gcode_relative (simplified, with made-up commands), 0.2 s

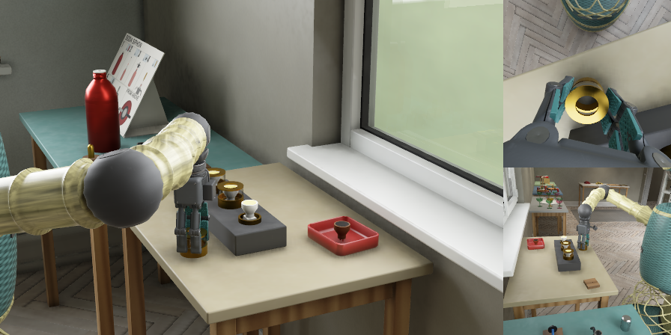R 577 -42 32, 0 0 -100, 26 97 0, 56. Camera 579 -1669 746, 7 94 -32, 100 -8 -1

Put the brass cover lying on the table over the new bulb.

G91 G1 X-0.4 Y0.6 Z17.0 A0.0 B0.0 C0.0 S46.5
